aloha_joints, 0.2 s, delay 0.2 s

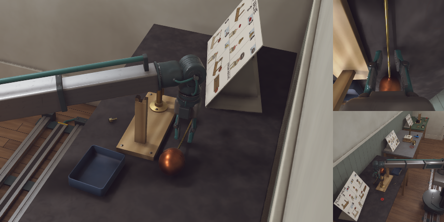R joints -29 96 222 241 -5 -99 -61, 850 427 31, 0 -10 -99, 100 0 0, 29. Torso joints 488. Camera 1102 -753 1092, -20 75 -63, 95 30 5
[-0.512, 1.678, 0.222, 0.241, -0.090, -1.725, -1.067, 0.30, 0.488]

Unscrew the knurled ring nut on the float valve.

[-0.508, 1.742, 0.228, 0.247, -0.059, -1.814, -0.675, 0.76, 0.488]
